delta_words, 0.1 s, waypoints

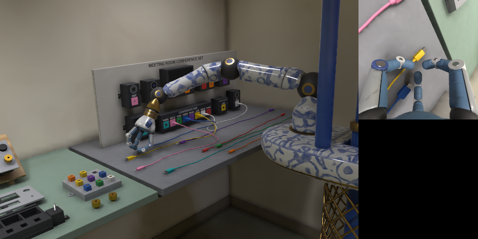R -211 491 1371, -44 82 -37, -87 -29 40, 20, tips 0 -18 133, 15 9 133, -16 8 132. Base. Camera 526, -1 26 97, 100 5 0

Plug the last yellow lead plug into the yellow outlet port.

R left 2 down 6 near 6 ccw 1 open 1t500501500i500500500m500500500 B500500500
